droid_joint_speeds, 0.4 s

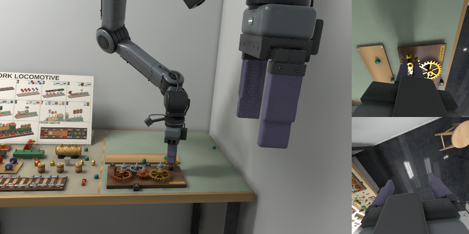R joints -6 107 -12 130 -65 2 129, 303 -437 415, 0 0 -100, 0 -100 0, 94. L joints -15 35 -27 96 -43 -57 68, 233 260 57, 0 0 -100, -14 -99 0, 17. Torso joints 767. Base. Camera 192 -791 514, 4 96 -28, 100 -2 7

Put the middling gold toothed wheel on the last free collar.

[0.00, 0.00, 0.00, 0.00, 0.00, 0.00, 0.00, 0.00, 0.04, -0.02, -0.08, -0.12, 0.14, 0.06, -0.10, 1.00, 0.000, 0.000, 0.000, 0.000]
